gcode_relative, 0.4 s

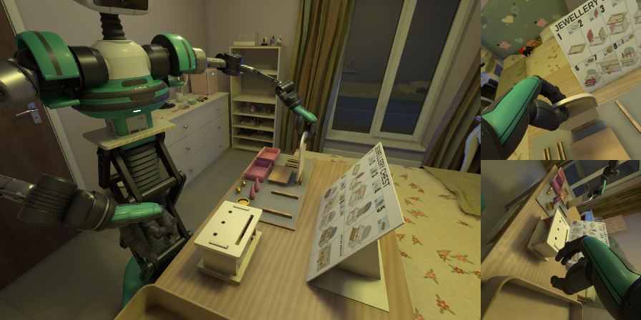R 486 -240 185, 41 12 -91, -12 99 7, 29, tips 15 25 125, 24 69 125, 6 69 125, -10 40 66, -21 39 60. L 497 445 208, 6 -16 -99, -96 -27 -1, 3, tips 15 -36 124, 24 -54 125, 7 -54 125, -10 -42 56, -22 -41 52. Base. Camera 840 -406 575, -55 69 -46, 78 62 -1

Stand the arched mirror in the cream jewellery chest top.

T1 G91 G1 X0.0 Y0.0 Z0.0 A0.0 B0.0 C0.0 S29.6
T2 G91 G1 X6.5 Y-66.7 Z53.5 A0.0 B0.0 C0.0 S0.0
